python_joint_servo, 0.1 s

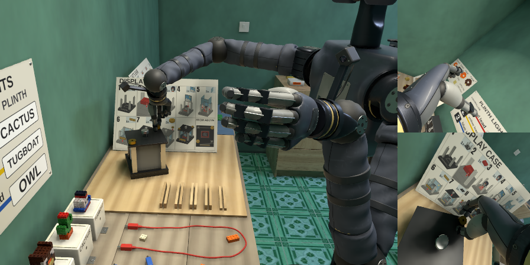R joints 94 40 -105 81 72 -107 140, 574 -343 152, 0 0 -100, -19 -98 0, 31, tips 15 24 125, 24 70 126, 6 70 125, -10 41 66, -22 39 60. L joints 24 19 16 140 -1 -64 95, 517 364 481, 95 -28 14, -25 -95 -21, 96, tips 15 12 123, 21 -106 124, 4 -106 125, -13 -107 122, -28 -104 102. Torso joints 696. Base. Camera 643 765 608, -19 -90 -40, -98 19 3
right.servo_j([1.644, 0.695, -1.838, 1.422, 1.261, -1.869, 2.448])
right.gripper.move(0.031)
right.move_thumb(0.015, 0.024, 0.125)
right.move_index(0.024, 0.070, 0.126)
right.move_middle(0.006, 0.070, 0.125)
right.move_ring(-0.010, 0.041, 0.066)
right.move_little(-0.022, 0.039, 0.060)
left.servo_j([0.421, 0.331, 0.283, 2.440, -0.010, -1.124, 1.662])
left.gripper.move(0.096)
left.move_thumb(0.015, 0.012, 0.123)
left.move_index(0.021, -0.106, 0.124)
left.move_middle(0.004, -0.106, 0.125)
left.move_ring(-0.013, -0.107, 0.122)
left.move_little(-0.028, -0.104, 0.102)
torso.move(0.696)
base.move(0.000, 0.000, 0.000)

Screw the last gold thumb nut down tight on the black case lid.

right.servo_j([1.681, 0.749, -1.882, 1.545, 1.182, -1.780, 2.311])
right.move_index(0.024, 0.070, 0.125)
right.move_middle(0.007, 0.070, 0.126)
right.move_little(-0.021, 0.039, 0.060)
left.servo_j([0.423, 0.332, 0.283, 2.441, -0.010, -1.126, 1.662])
